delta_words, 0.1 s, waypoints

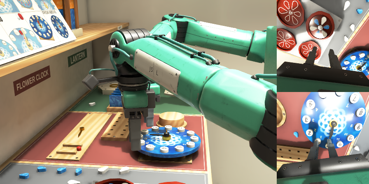R 22 349 943, 0 100 0, 16 0 -99, 26. L -15 298 682, 0 100 0, -11 0 99, 36. Base. Camera 435, -1 26 96, 100 3 0

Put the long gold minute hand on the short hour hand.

R left 15 down 4 away 9 ccw 5 L right 0 tipaway 0 B500500500
